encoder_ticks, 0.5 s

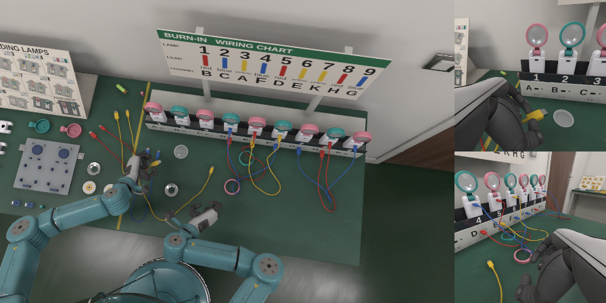R joints 62 36 -86 124 9 -114 161, 476 -179 94, 59 18 -79, 30 -95 0, 12, tips 17 28 106, 18 66 108, 6 44 74. L joints 59 22 -70 97 11 -68 114, 588 18 95, 30 -54 -79, -88 -48 0, 4, tips 18 -33 106, 18 -60 108, 7 -44 66. Torso joints 300. Base. Camera 355 -265 1357, 24 2 -97, 13 -99 1
2752,2458,1065,3461,2151,749,3883,12,17,28,106,18,66,108,6,44,74,2717,2300,1250,3148,2176,1270,3348,4,18,-33,106,18,-60,108,7,-44,66,300,0,0,2048

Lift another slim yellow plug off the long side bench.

2785,2282,1133,3047,2199,830,3882,12,17,28,106,18,66,108,6,44,75,2612,2434,1202,3375,2099,1268,3379,0,18,-35,105,19,-55,105,7,-44,64,299,0,0,2048
